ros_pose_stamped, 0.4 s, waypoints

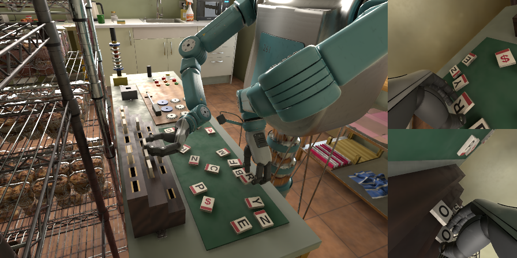R 540 41 122, 100 2 7, -2 100 -3, 29, tips 15 24 125, 21 68 126, 4 68 125. L 264 174 43, 0 -5 -100, 2 -100 5, 28, tips 15 -23 124, 21 -67 126, 4 -66 126. Base. Camera 597 563 501, -30 -79 -53, -94 33 3
right_pose: {position: {x: 0.5398, y: 0.0411, z: 0.1218}, orientation: {x: -0.016, y: 0.683, z: -0.004, w: 0.730}}
right_gripper: {position: 0.0287}
right_thumb: {thumb_x: 0.0152, thumb_y: 0.0243, thumb_z: 0.1245}
right_index: {index_x: 0.0214, index_y: 0.0678, index_z: 0.1256}
right_middle: {middle_x: 0.0038, middle_y: 0.0682, middle_z: 0.1251}
left_pose: {position: {x: 0.2642, y: 0.1739, z: 0.0430}, orientation: {x: 1.000, y: 0.008, z: -0.001, w: 0.027}}
left_gripper: {position: 0.0284}
left_thumb: {thumb_x: 0.0152, thumb_y: -0.0234, thumb_z: 0.1240}
left_index: {index_x: 0.0210, index_y: -0.0671, index_z: 0.1256}
left_middle: {middle_x: 0.0036, middle_y: -0.0665, middle_z: 0.1259}
base: {forward: 0.0000, left: 0.0000, turn_left: 0.000}

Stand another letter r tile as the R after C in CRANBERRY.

right_pose: {position: {x: 0.5378, y: 0.0408, z: 0.1202}, orientation: {x: -0.016, y: 0.683, z: -0.005, w: 0.730}}
right_gripper: {position: 0.0340}
right_thumb: {thumb_x: 0.0151, thumb_y: 0.0223, thumb_z: 0.1247}
right_index: {index_x: 0.0214, index_y: 0.0705, index_z: 0.1256}
right_middle: {middle_x: 0.0038, middle_y: 0.0708, middle_z: 0.1252}
left_pose: {position: {x: 0.2689, y: 0.1721, z: 0.0621}, orientation: {x: 0.985, y: 0.107, z: -0.006, w: 0.137}}
left_gripper: {position: 0.0134}
left_thumb: {thumb_x: 0.0158, thumb_y: -0.0276, thumb_z: 0.1233}
left_index: {index_x: 0.0209, index_y: -0.0644, index_z: 0.1250}
left_middle: {middle_x: 0.0037, middle_y: -0.0649, middle_z: 0.1251}
base: {forward: -0.0005, left: -0.0003, turn_left: 0.000}
